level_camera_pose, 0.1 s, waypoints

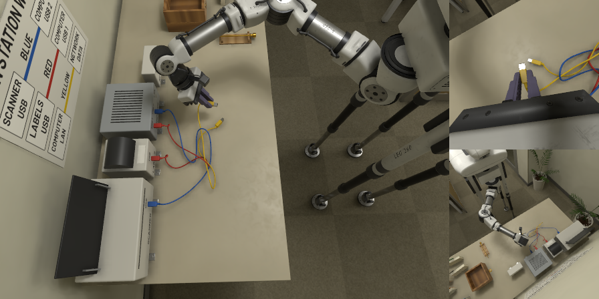R -68 799 470, 50 86 -9, -19 1 -98, 13. Base. Camera 890, -2 94 35, 100 2 0
R483700368550586491481501402013 B500500500

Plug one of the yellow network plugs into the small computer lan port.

R480698371546586478457500410004
